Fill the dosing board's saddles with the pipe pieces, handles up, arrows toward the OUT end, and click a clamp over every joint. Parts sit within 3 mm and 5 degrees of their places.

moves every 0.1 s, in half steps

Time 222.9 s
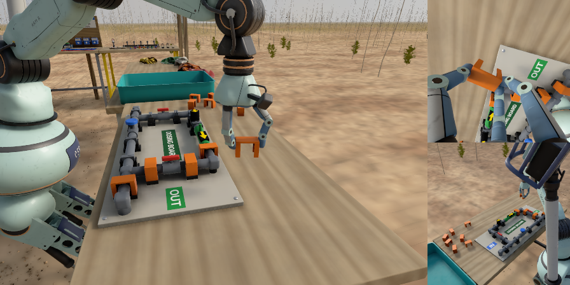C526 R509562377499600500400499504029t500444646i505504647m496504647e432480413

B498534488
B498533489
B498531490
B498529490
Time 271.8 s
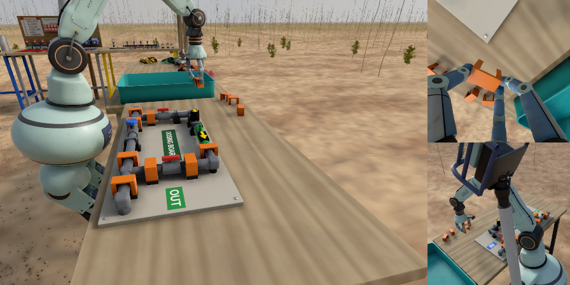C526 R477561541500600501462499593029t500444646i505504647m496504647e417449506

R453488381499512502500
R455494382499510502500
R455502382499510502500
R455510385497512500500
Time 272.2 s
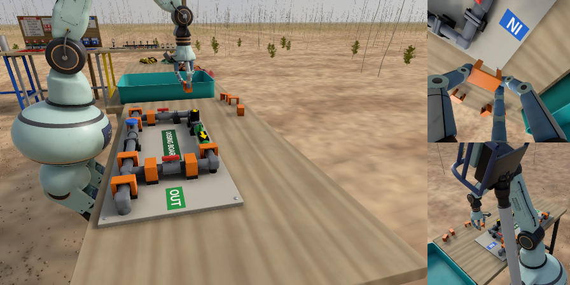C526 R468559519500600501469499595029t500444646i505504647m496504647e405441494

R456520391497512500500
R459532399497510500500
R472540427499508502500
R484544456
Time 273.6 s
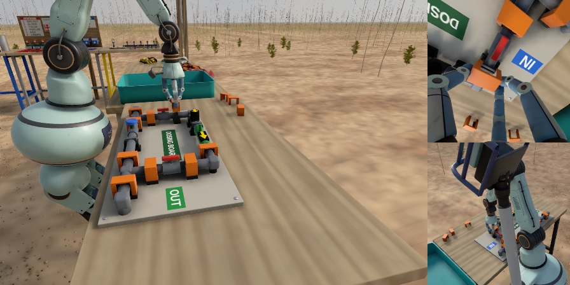C526 R458573495499600500478499598029t500444646i505504647m496504647e406440489

R501518498
R500522500
R497526500
R499532502
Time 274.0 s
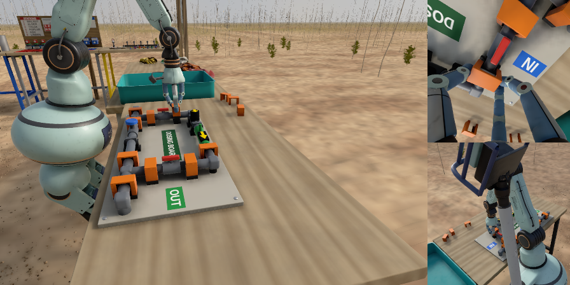C526 R458577495499600501478499598029t500444646i505504647m496504647e410442489

R500538500
R500538500
R499534502501500498500
R499536502m541475450
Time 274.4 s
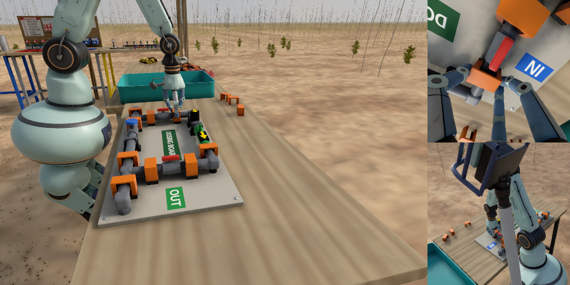C526 R458583495500600500478500598029t500443646i505503647m496503646e415445490

Rm541476451
R500520500t500546488
R500508500
R500506500m541475451
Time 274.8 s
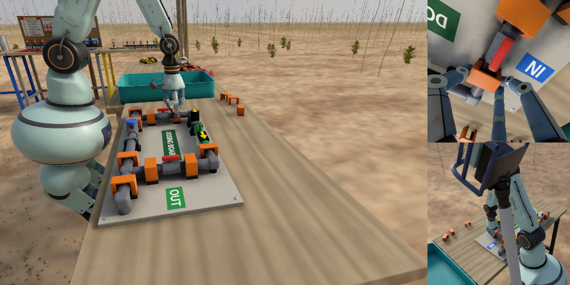C526 R458583495501600499478501598029t500443645i505504647m496504646e414445490

hold
hold
Rt500502501i484490487m515490488
Rt500485500i504501500m496501500
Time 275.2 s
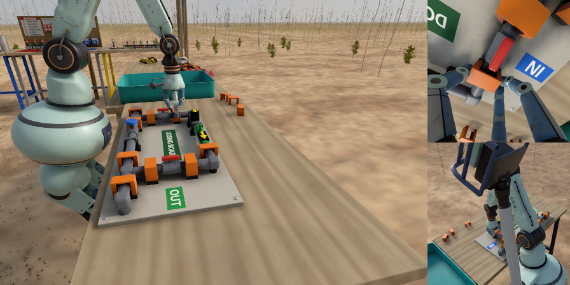C526 R458583495500600500478500598029t500443645i505504647m496504646e414445490

Rt500484499
Rt500482497
Rt500490499i502501500m498501500
Rt500495501i502500500m498500501
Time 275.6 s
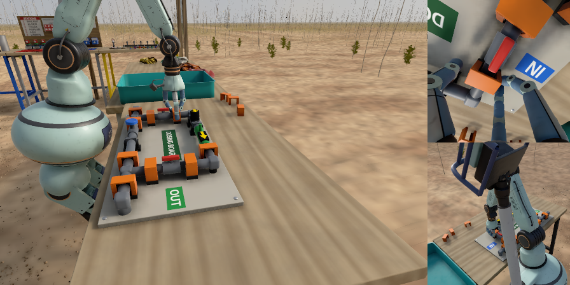C526 R458584495500600501478499598048t500423644i508505647m492505646e415445490

Rt500497502i503500500m497500501
R500500500i503499500m497499501
hold
Ri501498500m499498500
Ri499497501m500498500
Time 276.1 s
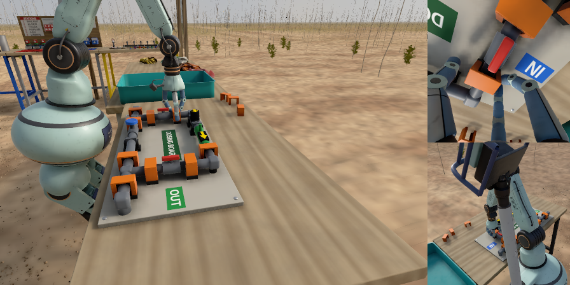C526 R458584495500600501478499598052t500420646i510505647m490505647e415445490

Ri497497501m502498499
Ri496498500m503498498
R499498502i495498499m504499498
R499490504i495499497m504499498
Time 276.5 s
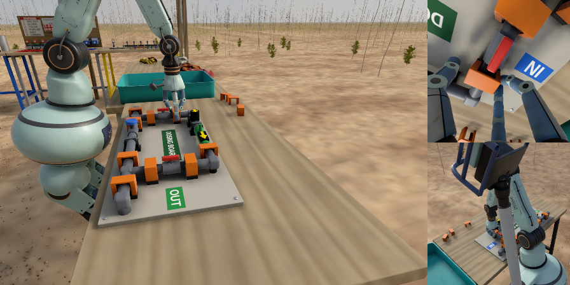C526 R458583496500600501478499598048t500420646i507504647m492504646e415445490

R499472504i496500496m504500498
R500452503i500501498m501501500
R507440511500498500500t500501500i502501500m499501501
R515440528500494500500
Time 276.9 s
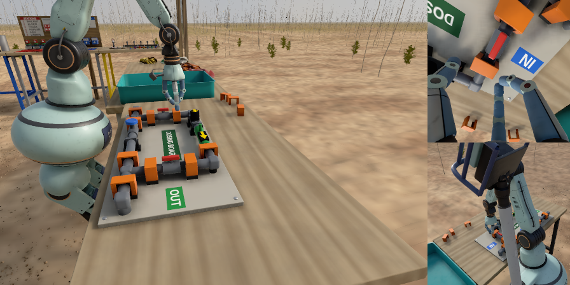C526 R459573498500600501477499597049t500421646i508504646m492505646e407441490

R534446559499486502500t500501501
R551454586499482502500
R561466602500480500500
R564474610503476500500
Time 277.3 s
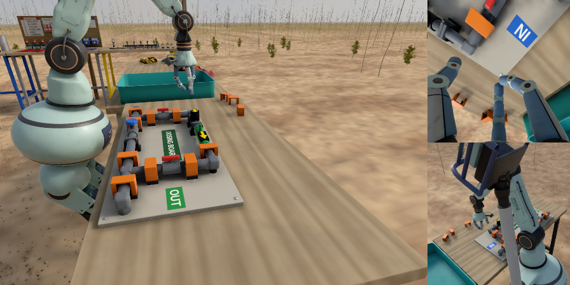C526 R470563517500600500464500593049t500421647i508505646m492505646e408442494

R563484612502476501500
R565490613500476500500
R566496615501476498500
R566500612501478498500
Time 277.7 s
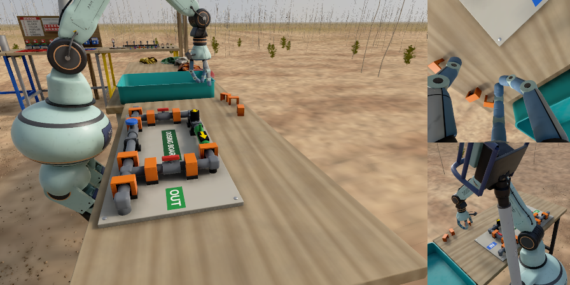C526 R485561541499600500447500585049t500421647i508505646m492505646e419450504

R566506612501478498500
R566510612503476500500
R566518612503476500500
R563528609501478498500
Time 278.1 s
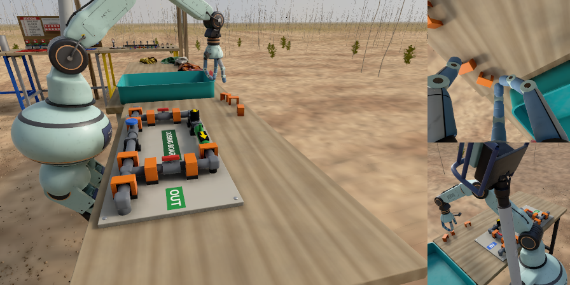C526 R499564566499600500433499575049t500421647i508505646m492505646e431466518

R554538594501480498500
R544548573503484497500
R525552542
R513552516501496498500
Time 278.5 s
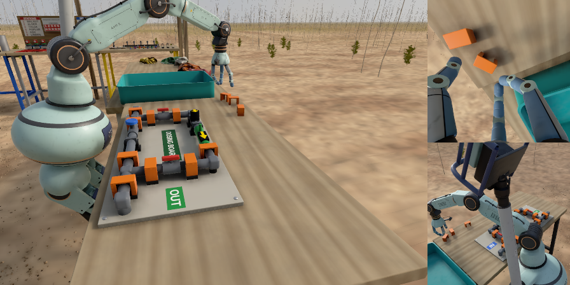C526 R506573579499600500427500568049t500421647i508505646m492505646e439484529

R504540501
R501528498
R500514500
R500506500
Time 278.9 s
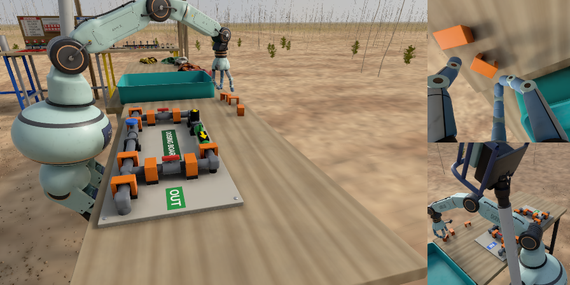C526 R507579579500600500426500567049t500421647i508505646m492505646e441488530

hold
R501502498
hold
R500500500
R500500500
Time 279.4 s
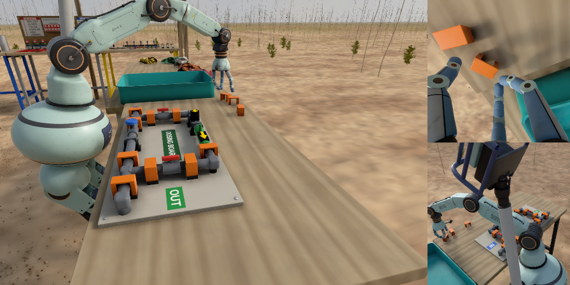C526 R507580579500600500426500567049t500421647i508505646m492505646e441488530

R500508500
R500518500
R501528498500500503500
R501532498
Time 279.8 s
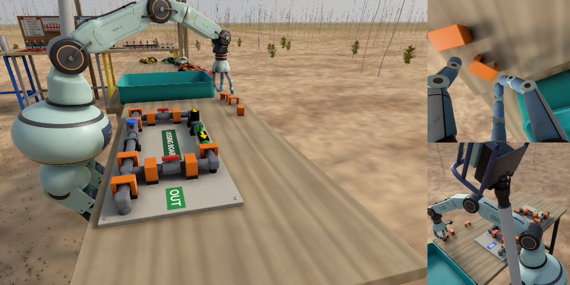C526 R507583579499600500426499567049t500421647i508505646m492505646e441490530

R505528497
R505522497
R503512497
R501504498
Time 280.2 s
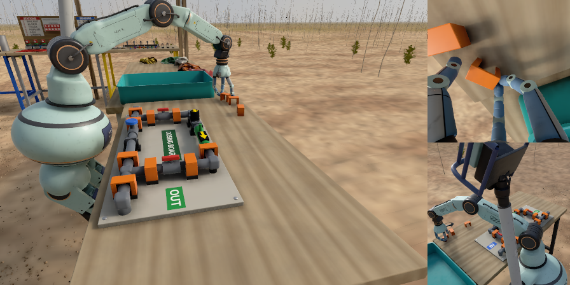C526 R507588578498600500426499567049t500421647i508505646m492505646e443493531

hold
hold
Rt500509500i497498500m504497500
Rt500516500
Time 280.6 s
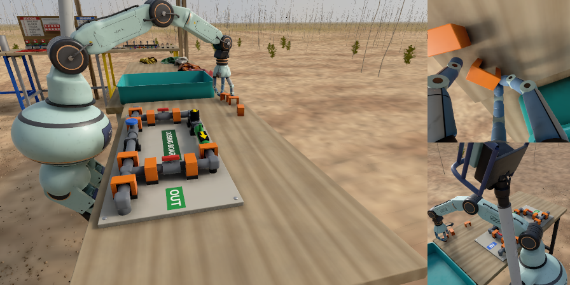C526 R508588578499600500426499567044t500427647i507504646m493504647e443493531

Rt500515500i496498501
Rt500513499
R500496500t500511499i496499499m503499499
R500490500t500512500i489495493m511494493
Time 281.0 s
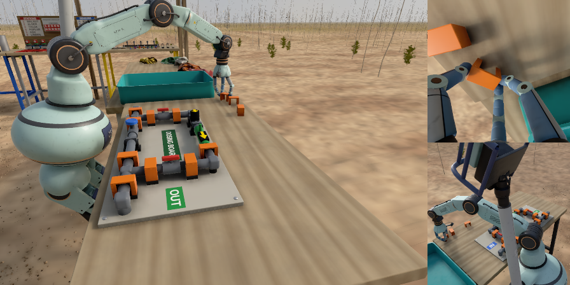C526 R508587578499600500426499567034t500441646i506504648m493504648e443492531

R500472500t500527497i472484476m528484476
R498452499t500543491i461477456m540477456
R498434490500504500500t500547488i459476450m542476450
R495426475500512500500t500547487m542476450
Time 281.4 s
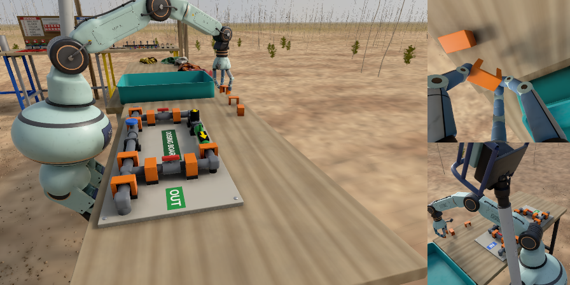C526 R507576577499600500428499569029t500443646i505503646m495503646e441487529

R494428448500526500500i459476451
R488436423500540500500
R487448409499548502500t500546488
R485458402499550502500
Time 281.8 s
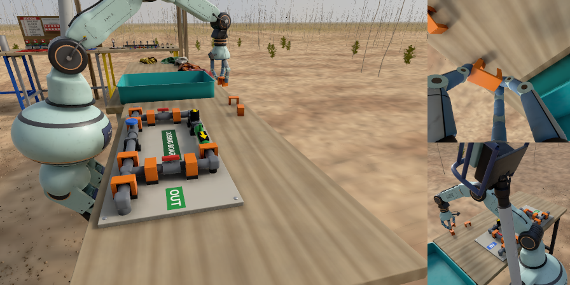C526 R505563560499600501452499588029t500444646i505504646m495504647e436471519

R485468402499552502500
R485474399499554502500
R485480399497554500500
R486482398497554500500
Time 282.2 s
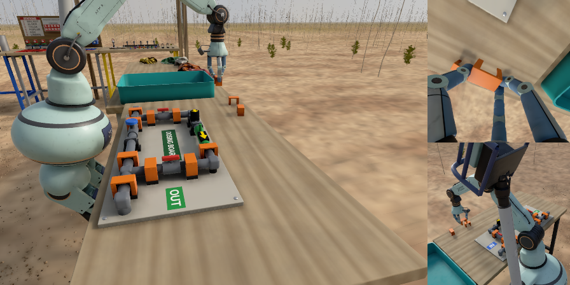C526 R501558538500600501491499600029t500444646i505504646m495504647e430459507

R485486399499552502500
R485490399499552502500
R485492396499554502500
R485494399500554500500
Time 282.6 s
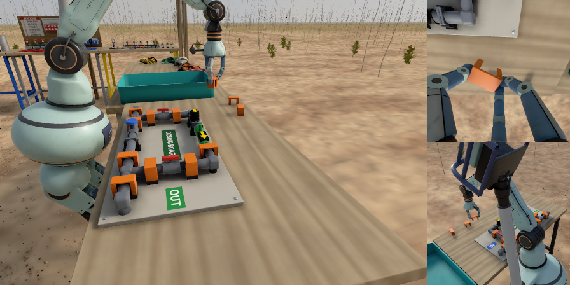C526 R498555516499600501531499595029t500444646i505504646m495504647e424452497

R486496400498552499500
R485498396497554500500
R485502399499554502500
R485504399499554502500
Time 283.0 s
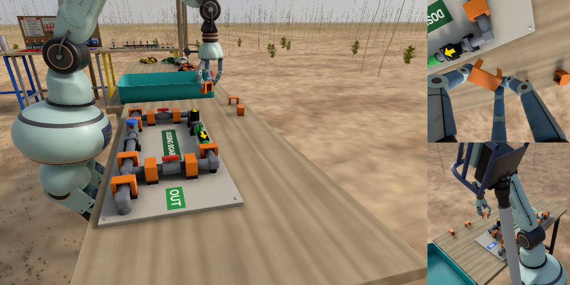C526 R494555494500600501566499575029t500444646i505504646m495504647e420448489

R485508396499554502500
R486512398499552502500
R486516400497552500500
R485522405498550499500
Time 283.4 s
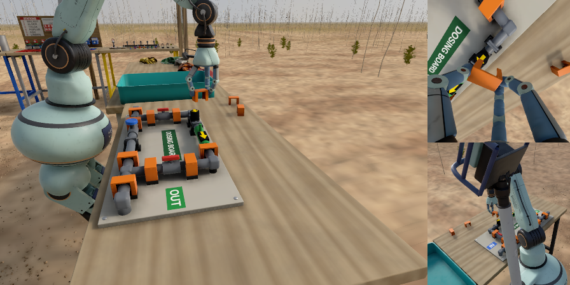C526 R492558474499600501588500547029t500444646i505504646m495504647e419447482

R487530419500542500500
R491536435499534502500
R497544463497520500500
R499546486498508499500
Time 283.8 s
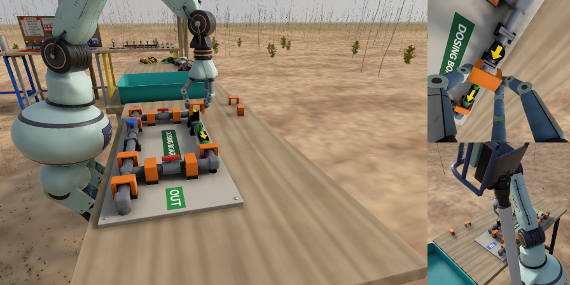C526 R489567460500600501597500523029t500444646i505504646m495504647e423449477

R498538499
R500526500
R500514500
hold
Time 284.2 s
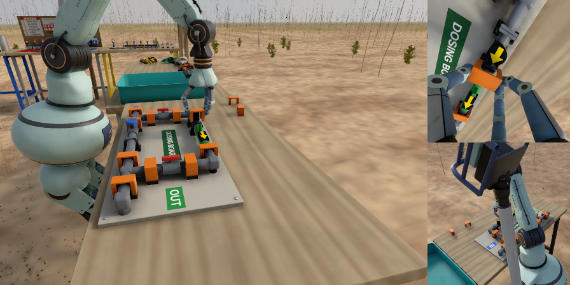C526 R489572460500600501597500523029t500444646i505504646m495504647e426452476

hold
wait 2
R500504500498500499500
R497508500497502497500
R497514500
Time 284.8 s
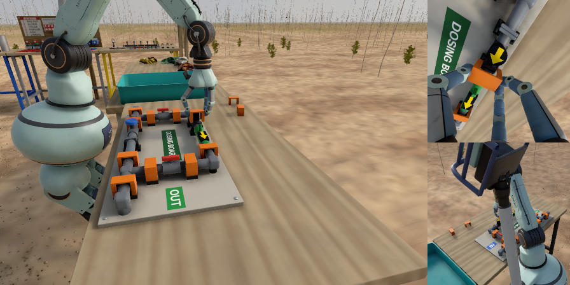C526 R489573460501600499597499522029t500444646i505504646m495504647e425452477

R500518500
R500522500
R500526500500500497500
R500532500
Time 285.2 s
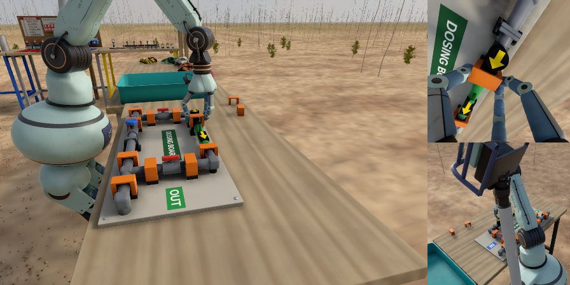C526 R489578460502600499598498522029t500444646i505504646m495504647e428453476

R500536500500500500500
R502538501
R502536501
R500536500
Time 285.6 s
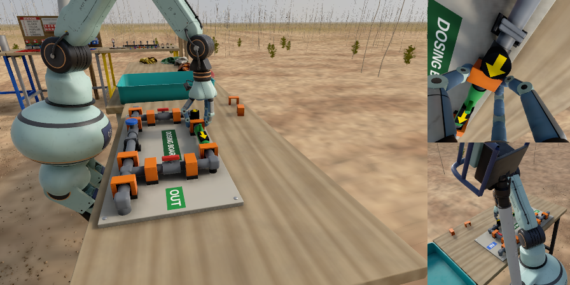C526 R489582460502600499598499522029t500444646i504504646m495504646e431456476

hold
R499522502
R499510502
R499508502
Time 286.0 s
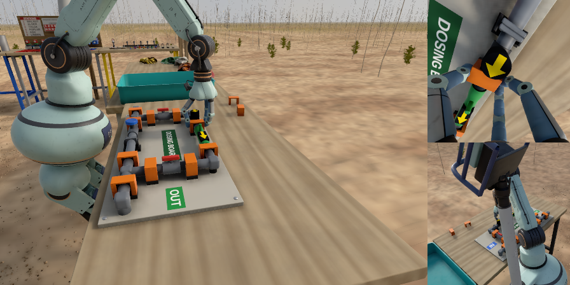C526 R489583460501600498598500522029t500443646i504504646m495504646e431456476

R499508502
hold
hold
Rt500502501i486491489m516490488
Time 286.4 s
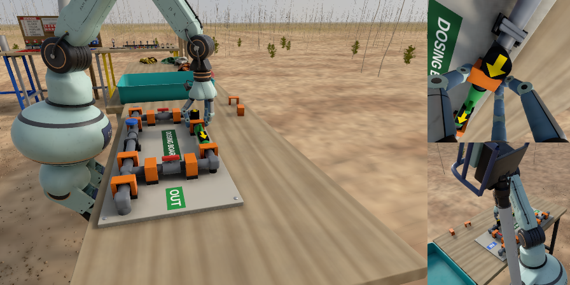C526 R489582460501600499597499522029t500443646i504504646m495503646e431456476

Rt500485500i504501501m496501501
Rt500483499m496502500
Rt500482497
Rt500489499i502501500
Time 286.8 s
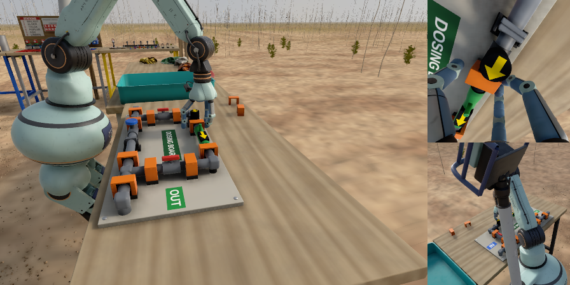C526 R489584460502600499598499522045t500427645i508505647m492505646e431456476

Ri502500499m498500500
Rt500496501i503500499
Rt500499501i504499499m498498501
Ri503498500m498497501
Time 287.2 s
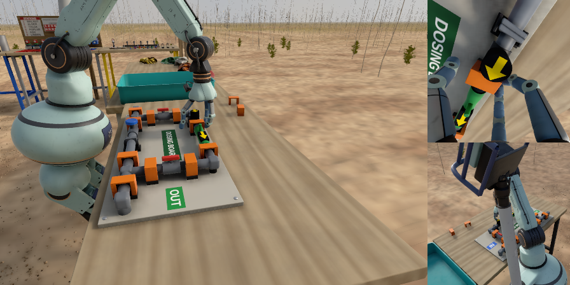C526 R489584460502600499598498522053t500420645i510506646m491506647e431456476

Ri502497501
Ri499496501m500496500
hold
R500500500
R503498500
R503492500
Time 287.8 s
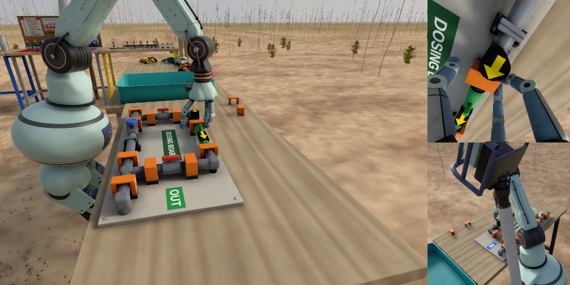C526 R489583460502600499598498522051t500420646i510504647m491504647e431456476

R502474501
R502454501i498502499m501503499
R502448507500494500500i497504498m502505498
R503450518500484500500i498503499m502504499
